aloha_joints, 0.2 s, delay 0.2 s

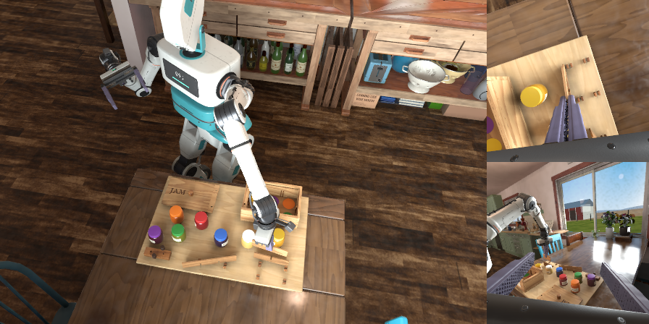R joints 10 24 18 144 -80 77 -6, 337 -89 376, 31 95 -7, 92 -31 -25, 128. L joints 126 27 131 78 26 47 45, 354 663 130, -5 13 -99, 93 37 1, 3. Torso joints 341. Base. Camera 849 941 1325, -47 -40 -79, -67 75 2
[2.202, 0.472, 2.283, 1.356, 0.454, 0.816, 0.793, 0.02, 0.172, 0.421, 0.313, 2.509, -1.395, 1.348, -0.113, 1.00, 0.341, 0.000, 0.000, 0.000]

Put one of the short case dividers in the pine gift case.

[2.434, 0.413, 2.261, 1.694, 0.364, 0.629, 0.473, 0.00, 0.172, 0.422, 0.314, 2.509, -1.395, 1.349, -0.112, 1.00, 0.341, 0.000, 0.000, 0.000]
